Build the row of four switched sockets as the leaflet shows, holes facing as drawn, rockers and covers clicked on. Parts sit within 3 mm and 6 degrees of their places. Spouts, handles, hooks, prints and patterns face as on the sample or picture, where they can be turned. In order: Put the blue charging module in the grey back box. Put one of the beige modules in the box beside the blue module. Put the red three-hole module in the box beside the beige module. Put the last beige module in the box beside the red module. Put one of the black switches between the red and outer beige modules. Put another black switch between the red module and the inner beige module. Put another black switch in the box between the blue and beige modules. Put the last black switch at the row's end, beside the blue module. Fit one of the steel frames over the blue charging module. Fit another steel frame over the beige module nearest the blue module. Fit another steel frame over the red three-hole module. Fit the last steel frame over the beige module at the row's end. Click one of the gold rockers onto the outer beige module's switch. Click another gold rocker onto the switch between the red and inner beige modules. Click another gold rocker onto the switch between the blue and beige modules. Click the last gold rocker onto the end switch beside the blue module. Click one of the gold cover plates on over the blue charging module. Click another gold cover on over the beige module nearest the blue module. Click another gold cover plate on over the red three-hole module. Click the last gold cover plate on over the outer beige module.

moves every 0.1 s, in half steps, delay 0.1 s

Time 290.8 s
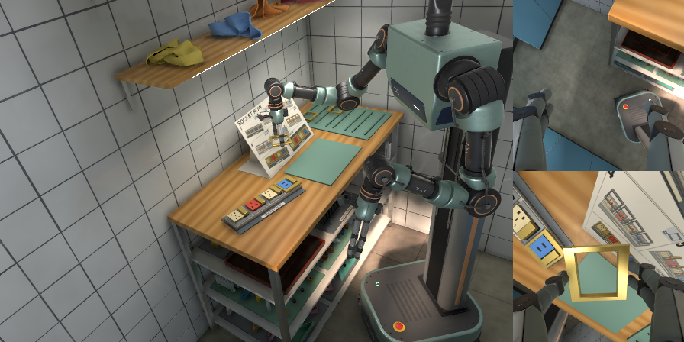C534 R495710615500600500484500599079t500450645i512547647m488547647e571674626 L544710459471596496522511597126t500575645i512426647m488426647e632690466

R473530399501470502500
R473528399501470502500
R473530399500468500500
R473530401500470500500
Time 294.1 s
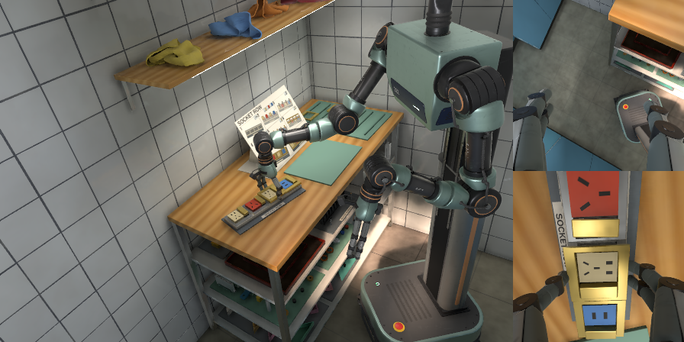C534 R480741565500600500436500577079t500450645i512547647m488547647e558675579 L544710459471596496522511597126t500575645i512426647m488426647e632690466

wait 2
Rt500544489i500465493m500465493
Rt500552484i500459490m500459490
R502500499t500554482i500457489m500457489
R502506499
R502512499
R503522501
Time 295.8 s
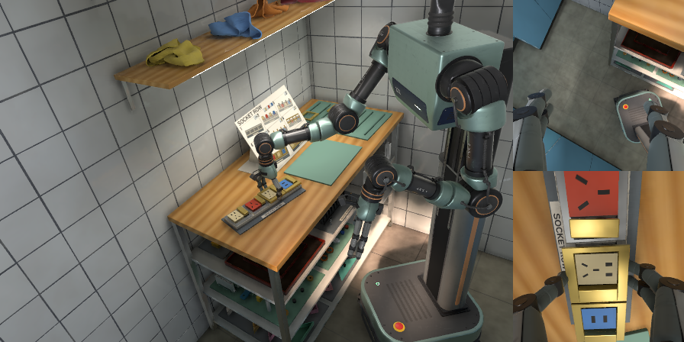C534 R480742565499600500436499577078t500450644i512546646m488546646e558675579 L544710459471595496522511597126t500575645i512426647m488426647e632691466

hold
hold
hold
hold
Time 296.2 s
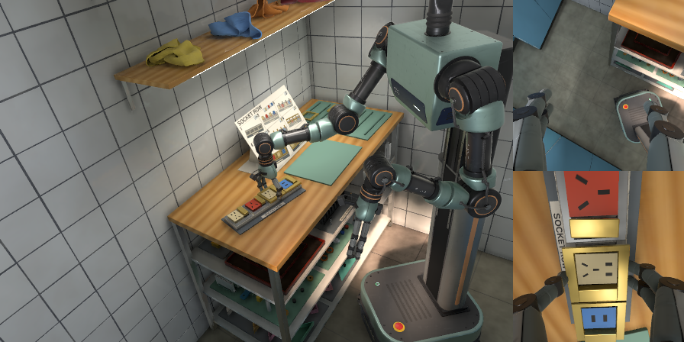C534 R480742565499600500436499577078t500450645i512546646m488546646e558675579 L544710459471595496522511597126t500575645i512426647m488426647e632691466

R502496499
R502494499
R502494499
hold
hold
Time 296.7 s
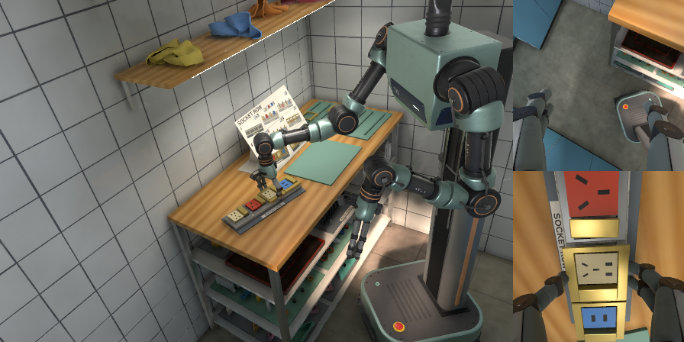C534 R480742565500600500436500577078t500450645i512546646m488546646e558675578 L544710459471596496522511597126t500575645i512426647m488426647e632690466

Rt500529497i500477498m500477498
Rt500499500i500499500m500499500
Rt500498500i500501500m500501500
Rt500497500i500502500m500502500
Rt500497500i500503500m500503500
Rt500494500i500507500m500508500
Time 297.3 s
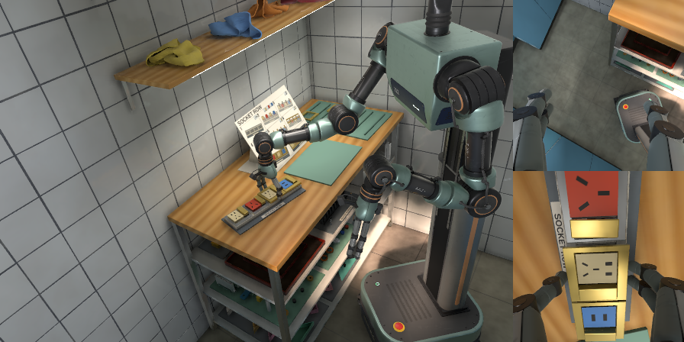C534 R480741565500600500436500577085t500447645i512549646m488549646e558675579 L544710459471596496522511597126t500575645i512426647m488426647e632690466

Ri500509500m500509500
Rt500497501i500506500m500506500
hold
hold
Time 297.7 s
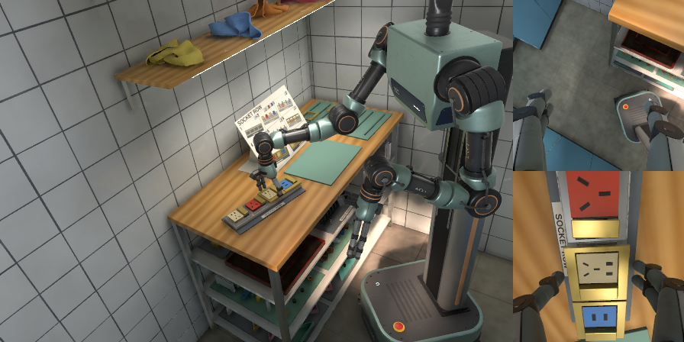C534 R480741565500600500436500577097t500442645i512557647m488557647e558675579 L544710459471596496522511597126t500575645i512426647m488426647e632690466

R503498501
hold
R503492501
R503482501
R507468508500496500500
R516456517500488500500
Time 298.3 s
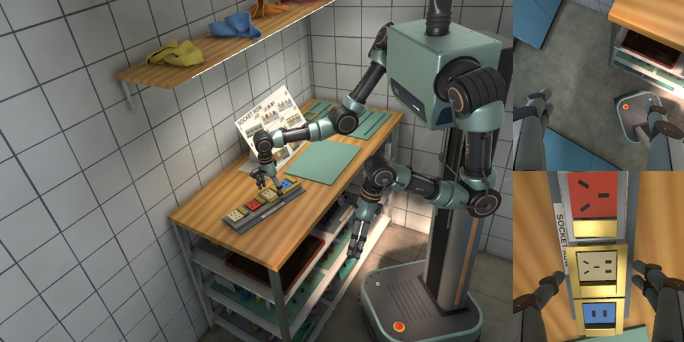C534 R480739565500600500436500577097t500442646i512557647m488557647e559675579 L544710459471596496522511597126t500575645i512426647m488426647e632690466

R525456531500480500500
R535468544500474500500
R535482544500476500500
R526492533500484500500
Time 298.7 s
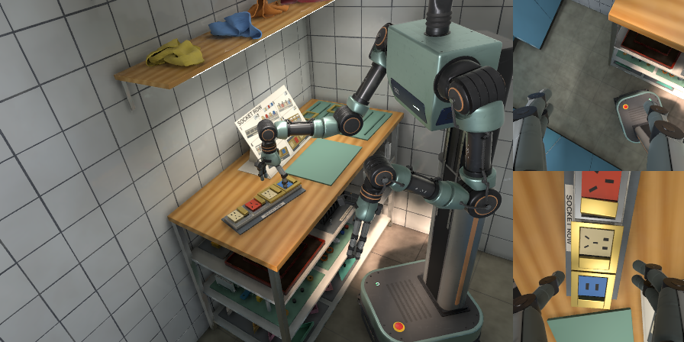C534 R486731572499600500425500566097t500442646i512557647m488557647e564679583 L544710459471596496522511597126t500575645i512426647m488426647e632690466

R514496518500492500500
hold
R503500501
hold
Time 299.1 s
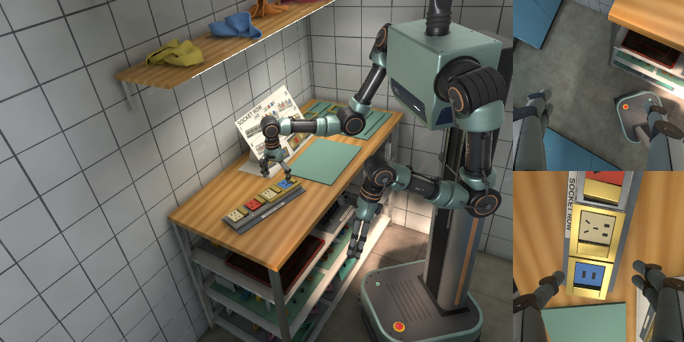C534 R488731576499600500421500561097t500442646i512557647m488557647e567681586 L544710459471596496522511597126t500575645i512426647m488426647e632690466

hold
hold
B500499499
B495494494
B487483484
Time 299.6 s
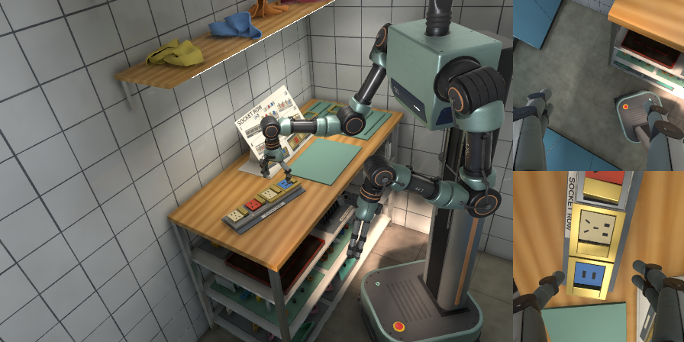C534 R488731576499600500421500562097t500442646i512557647m488557647e567681586 L544710459471596496522511597126t500575645i512426647m488426647e632690466

R504496505500500500500 B478471473
B471462463
B466456457
B462452453
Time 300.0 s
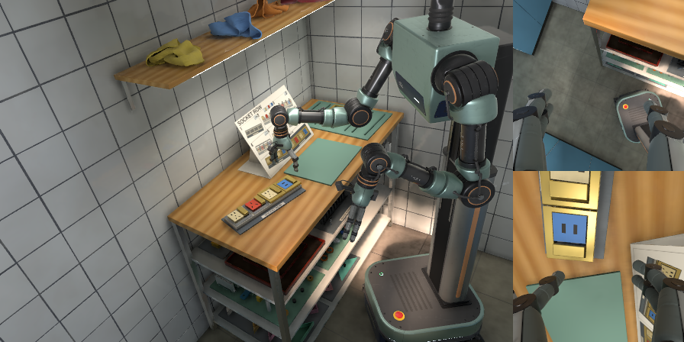C534 R500731602500600500427500568097t500442646i512557647m488557647e578681602 L546710480470596499530511595126t500575645i512426647m488426647e634690478

R501498497 B463452453
B467457457
B473465464
B481476475
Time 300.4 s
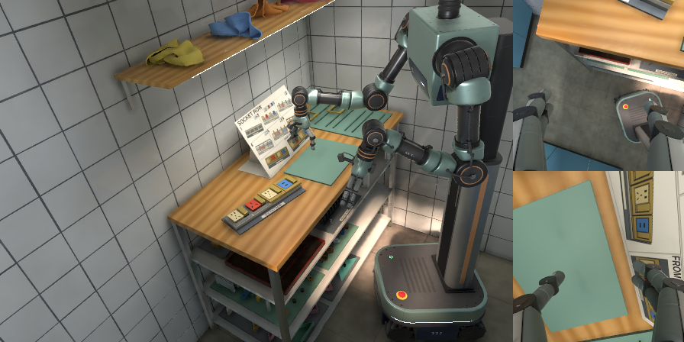C534 R524731641499600500437500577097t500442646i512557647m488557647e600681630 L553710514470595502543511590126t500575645i512426647m488426647e640690500

B489486486
hold
hold
hold
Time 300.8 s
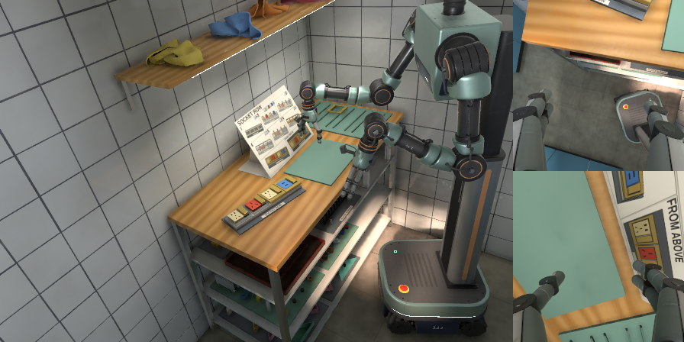C534 R531730649499600500439500580097t500442646i512557647m488557647e609681639 L556710522470595503546511588126t500575645i512426647m488426647e642690506

hold
hold
hold
hold
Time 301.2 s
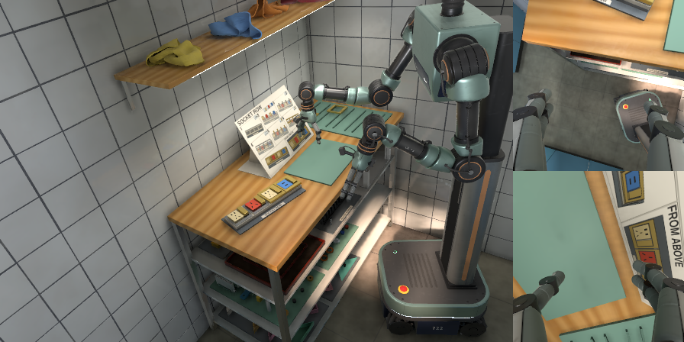C534 R530731649500600500439500579097t500442646i512557647m488557647e609681639 L555710521471596504546511588126t500575645i512426647m488426647e642690506

hold
hold
hold
R512498513
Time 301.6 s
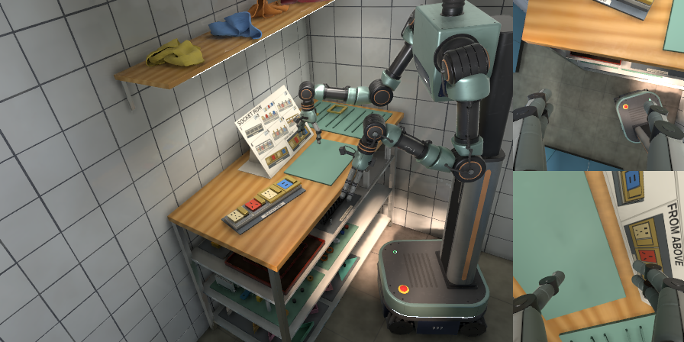C534 R530731649500600500439500579097t500442646i512557647m488557647e609681639 L555710521471596504546511588126t500575645i512426647m488426647e642690507

R523498530
R537498554500498500500
R549498573500496500500
R556498587500494500500
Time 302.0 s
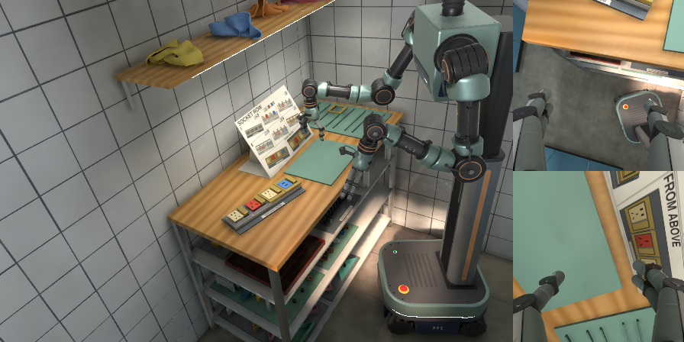C534 R536730657500600500438500579097t500442646i512557647m488557647e613682644 L555710521471596504546511588126t500575645i512426647m488426647e642690507

R558498591500492500500
R557498594500492500500
R556498596500492500500
R555498599500492500500
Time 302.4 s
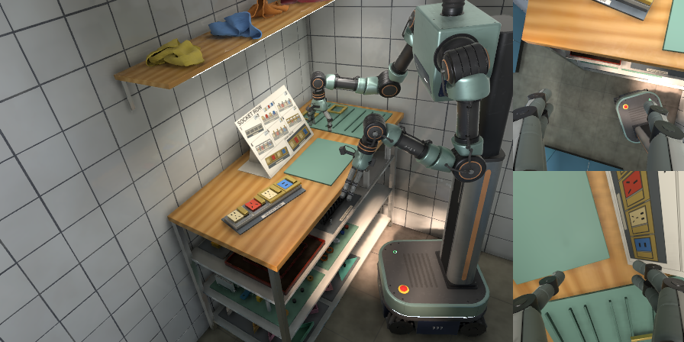C534 R548731677500600500434500575097t500442646i512557647m488557647e624682661 L555710522471596504546511588126t500575645i512426647m488426647e642690506

R554498597500492500500
R553498600500492500500
R550498598500492500500
R548498597500492500500
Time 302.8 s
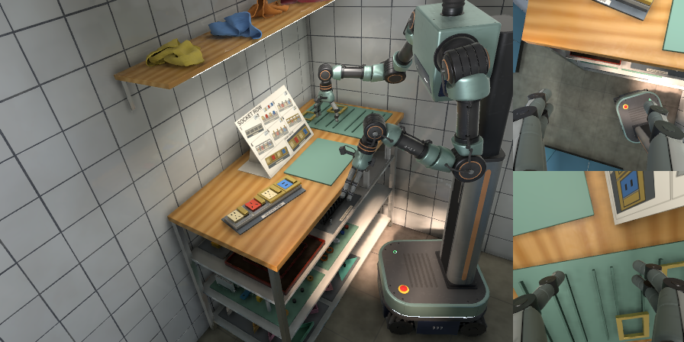C534 R559730698500600500430500571097t500442646i512557647m488557647e636675680 L555710522471596504546511588126t500575645i512426647m488426647e642690506

R547498602500492500500
R547498602500492500500
R545498603500492500500
R543502601500492500500
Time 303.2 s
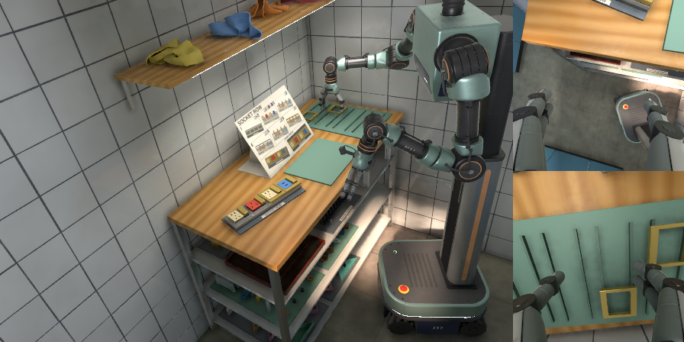C534 R569731720500600500426500567097t500442646i512557647m488557647e643664693 L555710522471596504546511588126t500575645i512426647m488426647e642690506

R541506602500492500500
R535516592
R528526575502496499500
R519530546
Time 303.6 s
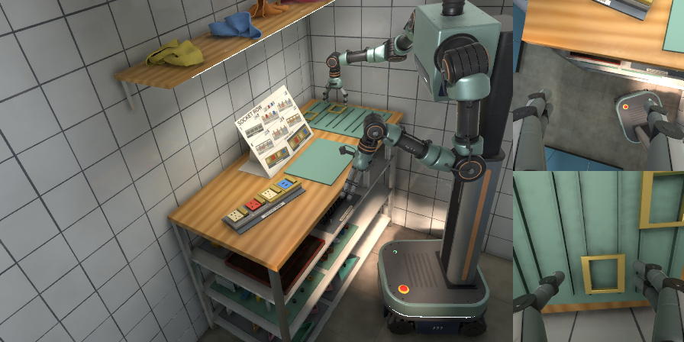C534 R576734741500600499423501564097t500442646i512557647m488557647e642658698 L555710522471595503546511588126t500575645i512426647m488426647e642690507

R508528520
R504520505
R503510501
hold
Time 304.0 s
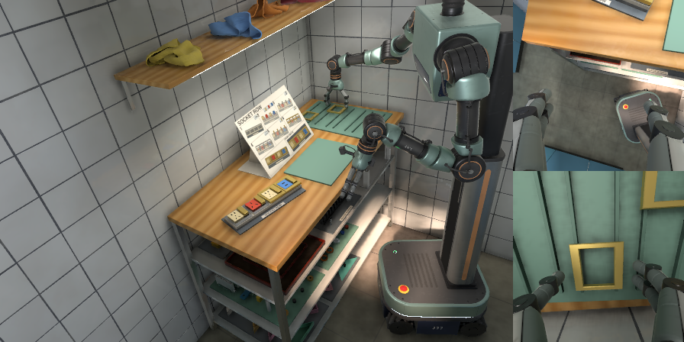C534 R578739746501600500422501563097t500442646i512557647m488557647e636659696 L555710522471596503546511588126t500575645i512426647m488426647e642690506

hold
hold
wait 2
R500496496
hold
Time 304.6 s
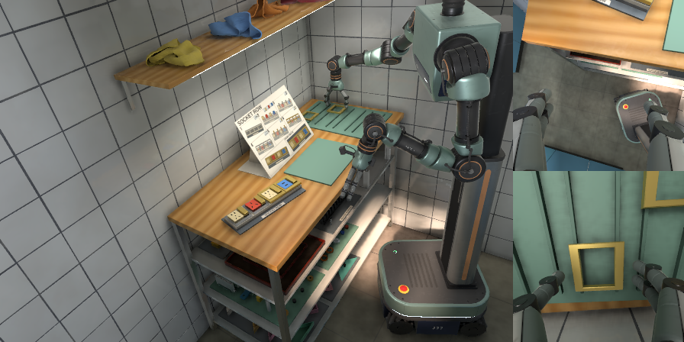C534 R578740746501600500422501563097t500442646i512557647m488557647e636659696 L555710522471596503546511588126t500575645i512426647m488426647e642690507

hold
hold
R504510499501506502500
R504520499501510502500
R504526499501508502500
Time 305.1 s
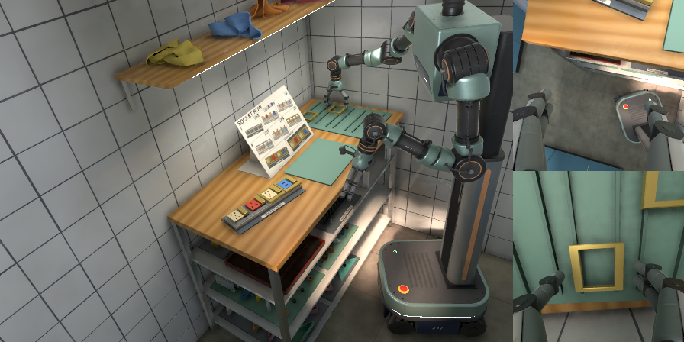C534 R578740745500600500423500564097t500442646i512557647m488557647e636660696 L555710522471596503546511588126t500575645i512426647m488426647e642690507

R502522499
R501512497
R501502497
hold
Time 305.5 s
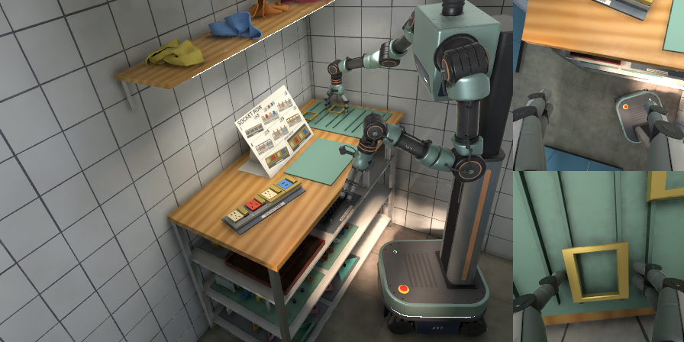C534 R578745745499600500425500567097t500442646i512557647m488557647e634661694 L555710522471596503546511588126t500575645i512426647m488426647e642690507

hold
Rt500510500i500492500m500491500
Rt500514500i500488500m500488500
Rt500512500i500488500m500488500
Rt500501500i500495500m500499500
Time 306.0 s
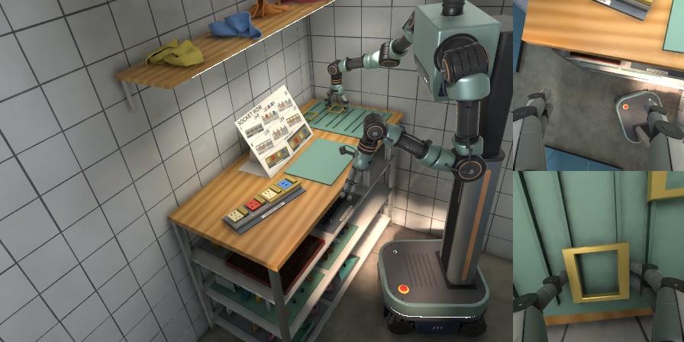C534 R578745746499600500425499567083t500450646i512549647m488550646e634661694 L555710522471596503546511588126t500575645i512426647m488426647e642690507

Rm500495500
Rt500513500i500489500m500487500
Rt500525498i500481499m500479499
Rt500528497i500480499m500479499
Rt500531495i500477497m500476497
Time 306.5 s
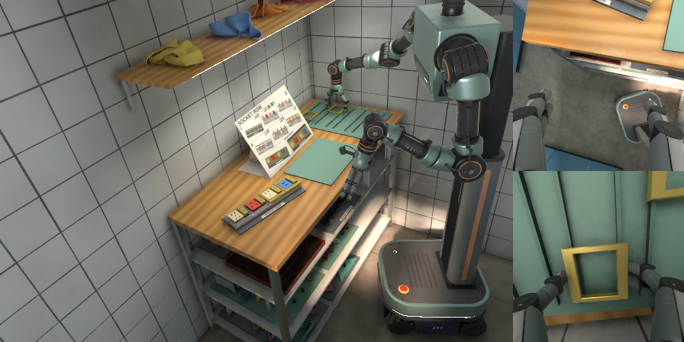C534 R578745746499600500425499567080t500450646i512547647m488548647e634661694 L555710522471596503546511588126t500575645i512426647m488426647e642690507

Ri500477497m500475497
R501490497
R501476497
R501456487500506500500
R498436468500514500500
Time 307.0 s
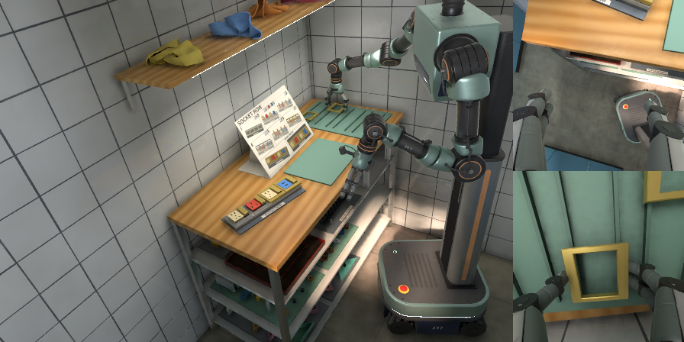C534 R578742745500600500426499567080t500450645i512547647m488548646e635661695 L555710522471596503546511588126t500575645i512426647m488426647e642690507

R494434442500528500500
R490452416498542501500
R487472397498552501500
R483488393498554501500
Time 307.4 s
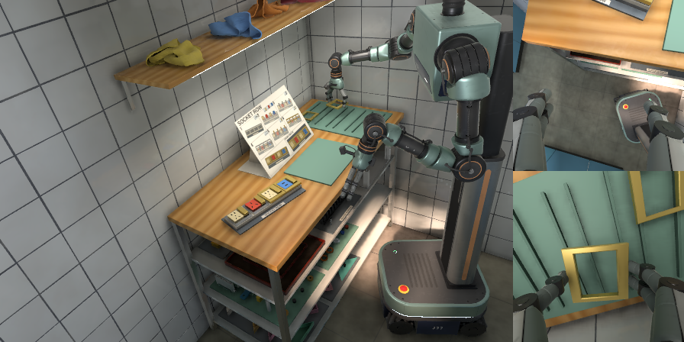C534 R576731732499600501443499582080t500450645i512547647m488548646e646657699 L555710522471596503546511588126t500575645i512426647m488426647e642690506

R482496391498556501500
R484498390498556501500
R486496396499552498500
R486496400499546498500
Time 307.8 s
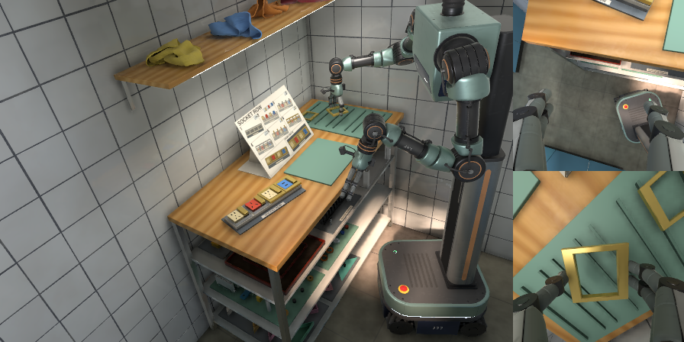C534 R572731709499600500480499598080t500450645i512547647m488548646e651662695 L555710522471596503546511588126t500575645i512426647m488426647e642690507

R486496417500534500500
R490498444500518500500
R496498467498506501500
hold
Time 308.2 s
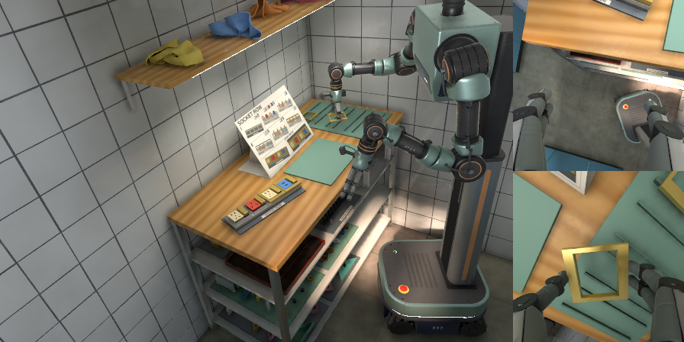C534 R570731694500600501500499600080t500450645i512547647m488548646e649671687 L555710522471596503546511588126t500575645i512426647m488426647e642690507

hold
R502498499
hold
B501501504
